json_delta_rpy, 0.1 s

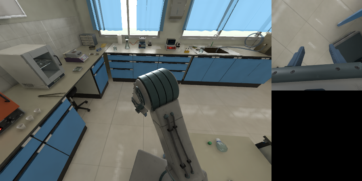R 443 275 185, 25 -11 -96, -48 -88 -2, 64. Base. Camera 2 178 843, 70 25 -67, 34 -94 0

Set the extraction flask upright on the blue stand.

{"arm": {"position": {"x": 2.9, "y": -27.0, "z": -2.2}, "rotation": {"roll": -0.2, "pitch": -0.5, "yaw": -6.2}}}
